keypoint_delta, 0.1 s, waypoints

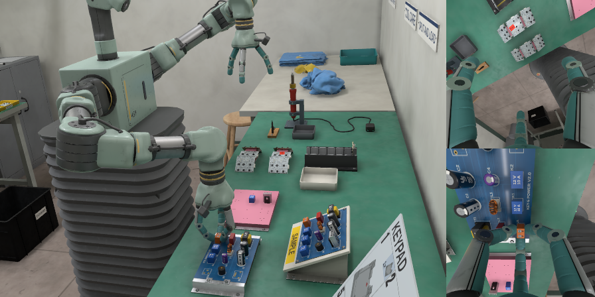R -61 599 939, 0 100 0, -71 0 70, 13, tips 0 -15 147, 14 7 146, -12 7 147. L 56 327 1494, 0 100 0, -26 0 -97, 142, tips 0 82 147, 71 -41 147, -71 -41 147. Base. Camera 637, -3 37 93, 100 8 0

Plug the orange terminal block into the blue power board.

R500501501491499508509500489t500502499i497499499m502499499 L500500500500500500500500500 B500500500
